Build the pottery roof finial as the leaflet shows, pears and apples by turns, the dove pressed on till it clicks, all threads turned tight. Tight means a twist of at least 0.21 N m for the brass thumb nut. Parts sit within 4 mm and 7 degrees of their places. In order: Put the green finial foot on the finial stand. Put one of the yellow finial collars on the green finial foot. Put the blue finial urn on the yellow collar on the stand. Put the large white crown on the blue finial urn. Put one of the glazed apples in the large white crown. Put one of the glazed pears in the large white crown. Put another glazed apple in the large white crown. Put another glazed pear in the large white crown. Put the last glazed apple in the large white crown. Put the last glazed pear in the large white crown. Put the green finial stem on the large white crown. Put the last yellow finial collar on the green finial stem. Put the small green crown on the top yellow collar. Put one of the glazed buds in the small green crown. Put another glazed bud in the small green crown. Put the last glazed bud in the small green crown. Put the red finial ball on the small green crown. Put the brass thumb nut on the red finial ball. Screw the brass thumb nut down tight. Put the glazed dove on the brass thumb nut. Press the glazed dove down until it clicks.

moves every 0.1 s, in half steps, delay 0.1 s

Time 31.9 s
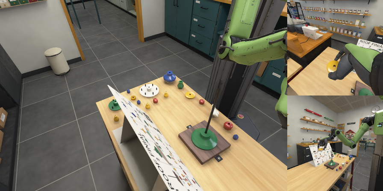C543 R585586303532587462423500436032t516514624i515577626m506545562r490543555e581582402

B500500467
R496498503 B500500451
B500500440
B500500433
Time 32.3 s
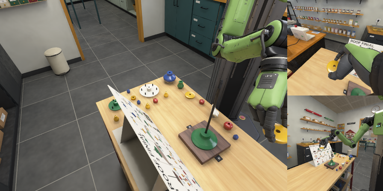C543 R568586310527587458417500445032t516514624i515577626m506545562r490543555e576582407

R500500502 B500500431
B500500435
B500500444
B500500458
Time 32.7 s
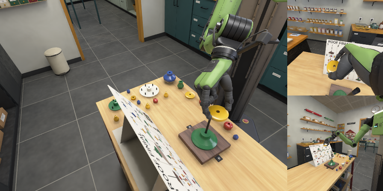C543 R540586328519587454408500462032t516514624i515577626m506545562r490543555e567582422

R502500498 B500500474
hold
R503498495
R502498498
